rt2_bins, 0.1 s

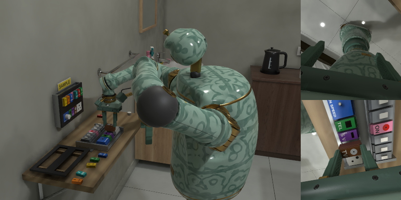R 389 -359 929, 0 0 -100, 91 -40 0, 41. L 278 122 1112, 0 0 -100, 0 -100 0, 110. Base. Camera 409 1041 1567, -14 -93 -35, -99 15 2

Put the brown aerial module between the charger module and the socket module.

0 128 128 128 128 128 128 186 128 128 128 128 128 128 0 128 128 128
